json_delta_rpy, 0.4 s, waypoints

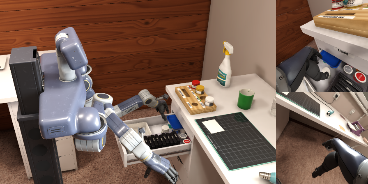R 347 -247 277, 3 1 -100, 92 -39 2, 96, tips 15 -12 123, 21 106 124, 4 106 125, -13 107 122, -28 104 102. L 574 318 150, 36 -21 -91, -52 -86 -1, 37, tips 15 -11 124, 15 -82 125, 6 -44 74, -10 -40 66, -21 -39 59. Base. Camera 36 -1090 1254, 21 82 -53, 97 -25 0

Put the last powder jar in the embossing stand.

{"right": {"position": {"x": 0.1, "y": 0.1, "z": 0.0}, "rotation": {"roll": 0.1, "pitch": 0.0, "yaw": 0.0}}, "left": {"position": {"x": -1.1, "y": -1.9, "z": -83.8}, "rotation": {"roll": -0.4, "pitch": -0.1, "yaw": 0.5}, "thumb": {"thumb_x": 0.0, "thumb_y": -0.1, "thumb_z": 0.0}, "index": {"index_x": 0.0, "index_y": -0.2, "index_z": 0.0}, "middle": {"middle_x": 0.0, "middle_y": 0.0, "middle_z": 0.1}, "ring": {"ring_x": -0.1, "ring_y": -0.1, "ring_z": -0.8}, "little": {"little_x": 0.2, "little_y": 0.0, "little_z": 0.1}}}
